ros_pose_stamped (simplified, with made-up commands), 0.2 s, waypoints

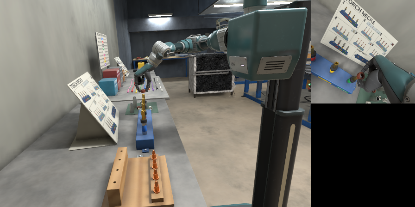R 470 -261 970, 2 1 -100, 100 1 2, 11, tips 15 27 124, 16 62 125, 7 44 67, -10 41 59, -21 41 54. Base. Camera 444 707 1180, -4 -96 -29, -100 5 -5
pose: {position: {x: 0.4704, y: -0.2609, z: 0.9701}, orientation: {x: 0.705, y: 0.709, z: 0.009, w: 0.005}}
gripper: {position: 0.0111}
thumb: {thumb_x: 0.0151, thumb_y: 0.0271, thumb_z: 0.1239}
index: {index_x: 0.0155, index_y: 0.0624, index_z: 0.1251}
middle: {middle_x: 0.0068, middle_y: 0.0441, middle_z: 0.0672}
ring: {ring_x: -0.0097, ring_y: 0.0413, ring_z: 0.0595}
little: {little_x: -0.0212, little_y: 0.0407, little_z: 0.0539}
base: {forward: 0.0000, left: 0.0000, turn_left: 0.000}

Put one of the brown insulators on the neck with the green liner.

pose: {position: {x: 0.4703, y: -0.2612, z: 0.9594}, orientation: {x: 0.705, y: 0.709, z: 0.009, w: 0.005}}
gripper: {position: 0.0000}
thumb: {thumb_x: 0.0159, thumb_y: 0.0323, thumb_z: 0.1228}
index: {index_x: 0.0162, index_y: 0.0575, index_z: 0.1237}
middle: {middle_x: 0.0067, middle_y: 0.0441, middle_z: 0.0670}
ring: {ring_x: -0.0098, ring_y: 0.0415, ring_z: 0.0592}
little: {little_x: -0.0209, little_y: 0.0407, little_z: 0.0538}
base: {forward: 0.0000, left: -0.0001, turn_left: 0.000}
